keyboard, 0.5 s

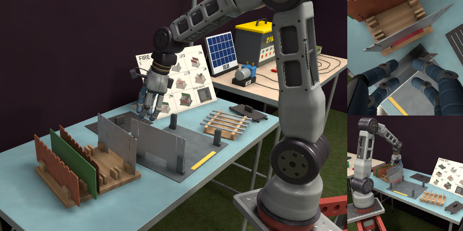R -62 486 1051, -26 97 -3, -25 -3 97, 21, tips 18 -19 146, 18 19 146, -18 19 147, -18 -19 147. Base. Camera 681, 3 42 91, 100 -6 0

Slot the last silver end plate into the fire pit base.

> a16 r2 s3 i1 q20 l3
